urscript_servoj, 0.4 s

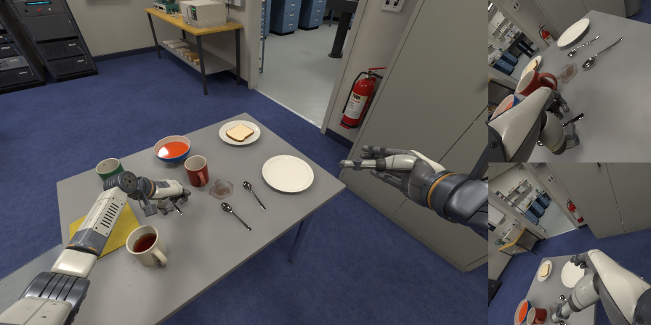R joints 35 76 -32 136 -136 51 -42, 468 -155 340, 49 80 -34, 75 -59 -30, 96, tips 15 -12 123, 21 106 124, 4 106 125, -13 107 122, -28 104 102. L joints 21 33 -5 68 60 -64 -50, 496 306 17, 1 0 -100, -81 58 -1, 12, tips 17 -28 106, 17 -66 108, 6 -44 74, -10 -40 66, -21 -39 60. Torso joints 559. Camera 121 14 625, 71 12 -69, 17 -99 0
servoj([0.6144, 1.3202, -0.5567, 2.3703, -2.3739, 0.8877, -0.7374]) # right
rq_move(0) # right
set_thumb([0.015, -0.012, 0.123]) # right
set_index([0.021, 0.106, 0.124]) # right
set_middle([0.004, 0.106, 0.125]) # right
set_ring([-0.013, 0.107, 0.122]) # right
set_little([-0.028, 0.104, 0.102]) # right
servoj([0.3719, 0.5788, -0.0804, 1.1932, 1.0452, -1.1196, -0.8763]) # left
rq_move(222) # left
set_thumb([0.017, -0.028, 0.106]) # left
set_index([0.017, -0.066, 0.108]) # left
set_middle([0.006, -0.044, 0.074]) # left
set_ring([-0.010, -0.040, 0.066]) # left
set_little([-0.021, -0.039, 0.060]) # left
set_torso([0.559])

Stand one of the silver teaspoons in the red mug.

servoj([0.3611, 0.5617, -0.0848, 1.1784, 1.0396, -1.0872, -0.8937]) # left
set_thumb([0.017, -0.028, 0.105]) # left
set_index([0.017, -0.066, 0.107]) # left
set_middle([0.006, -0.044, 0.075]) # left
set_ring([-0.010, -0.041, 0.066]) # left
